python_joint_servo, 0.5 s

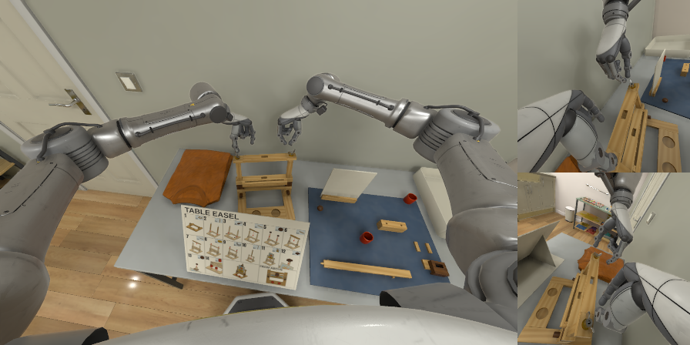R joints 62 50 -59 86 101 -66 -25, 675 -181 310, -22 -1 -98, 34 93 -9, 0, tips 17 40 132, 18 60 133, 6 47 79, -11 43 70. L joints 68 35 -67 89 78 -56 23, 675 -13 309, -28 -8 -96, -67 73 13, 40, tips 12 -12 134, 16 -89 135, 6 -47 80, -11 -43 71. Torso joints 882. Base. Camera 133 -9 824, 61 -7 -79, -11 -99 0
right.servo_j([1.084, 0.874, -1.022, 1.499, 1.763, -1.149, -0.441])
right.gripper.move(0.000)
right.move_thumb(0.017, 0.040, 0.132)
right.move_index(0.018, 0.060, 0.133)
right.move_middle(0.006, 0.047, 0.079)
right.move_ring(-0.011, 0.043, 0.070)
left.servo_j([1.184, 0.603, -1.172, 1.560, 1.358, -0.984, 0.408])
left.gripper.move(0.040)
left.move_thumb(0.012, -0.012, 0.134)
left.move_index(0.016, -0.089, 0.135)
left.move_middle(0.006, -0.047, 0.080)
left.move_ring(-0.011, -0.043, 0.071)
torso.move(0.882)
base.move(0.000, 0.000, 0.000)

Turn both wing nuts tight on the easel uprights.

right.servo_j([1.189, 0.659, -0.992, 1.102, 1.891, -1.703, -1.537])
right.gripper.move(0.009)
right.move_thumb(0.015, 0.033, 0.134)
right.move_index(0.016, 0.068, 0.136)
right.move_middle(0.006, 0.047, 0.080)
right.move_ring(-0.011, 0.043, 0.071)
left.servo_j([0.977, 0.560, -1.110, 1.674, 0.894, -0.992, 1.418])
left.move_index(0.016, -0.090, 0.135)
left.move_middle(0.007, -0.047, 0.080)
torso.move(0.883)
